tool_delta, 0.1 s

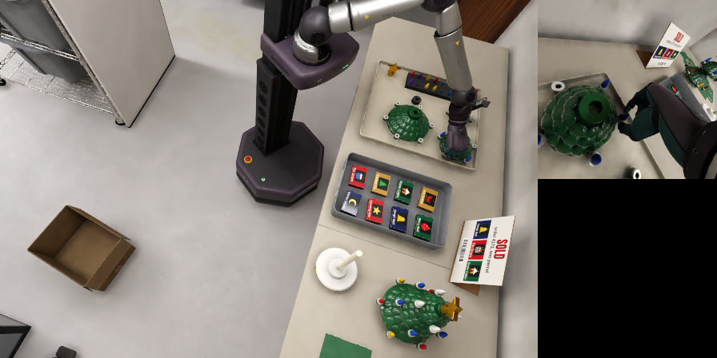R 745 1068 611, 0 100 0, 23 0 -97, 13, tips 15 27 124, 15 65 125, 7 45 65, -10 41 58, -22 41 52. Base. Camera 1953, 4 91 41, 100 -5 0

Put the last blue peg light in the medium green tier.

R504494474500500499499t500501500i500502500m499498507r500499505l501498504 B500500500
